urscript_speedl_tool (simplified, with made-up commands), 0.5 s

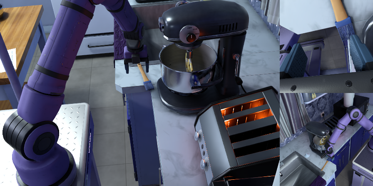R -70 828 1163, 0 100 0, 100 0 0, 76. Camera 920, -5 64 77, 100 7 0

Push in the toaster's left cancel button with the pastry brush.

speedl(in_tool([0.125, 0.037, 0.107, 0.01, 0.01, -0.43]), a=5)
rq_move(137)
